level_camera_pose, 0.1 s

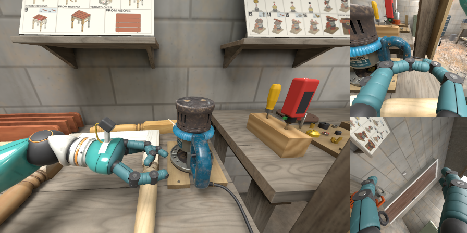R 601 -125 93, 45 -41 79, 32 -76 -57, 126, tips 0 -75 146, 12 74 147, -12 74 147. L -31 205 224, 98 17 3, 3 0 -100, 26, tips 0 37 146, 12 22 111, -12 -36 147. Base. Head 17 24. Camera 1032, 0 40 92, 100 0 0
R650469273545459579532424443126t500500500i500500500m500500500 L492551306598517503503500400026t500500500i500500500m500500500 B500500500 E500500

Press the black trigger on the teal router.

L502553308598518505505500400027i500500493
